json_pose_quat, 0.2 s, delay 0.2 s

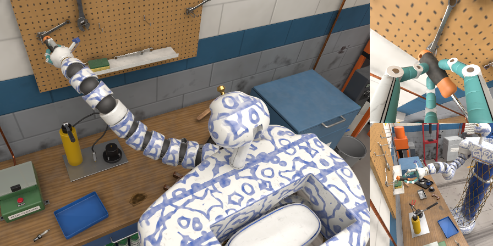R 959 297 736, 99 14 -7, -4 -21 -98, 23, tips 0 -14 144, 21 11 145, -19 10 145. Camera -286 442 1487, 58 -40 -71, -50 -86 8
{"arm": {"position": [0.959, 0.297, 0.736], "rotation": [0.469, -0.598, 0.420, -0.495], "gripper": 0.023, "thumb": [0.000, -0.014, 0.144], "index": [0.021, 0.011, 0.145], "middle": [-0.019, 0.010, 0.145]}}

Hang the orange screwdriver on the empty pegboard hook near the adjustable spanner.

{"arm": {"position": [0.964, 0.297, 0.727], "rotation": [0.473, -0.594, 0.418, -0.498], "gripper": 0.008, "thumb": [0.001, -0.009, 0.142], "index": [-0.021, 0.001, 0.114], "middle": [0.020, 0.000, 0.117]}}
